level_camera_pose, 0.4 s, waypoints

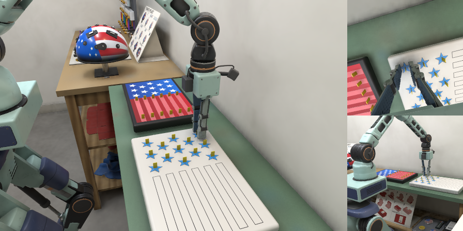R 71 388 595, 0 100 0, 29 0 -96, 24. Base. Camera 442, -1 50 87, 100 1 0
R518597399500600500529500404024 B500500500

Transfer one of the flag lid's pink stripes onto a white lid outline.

R517592399500600500527500404024
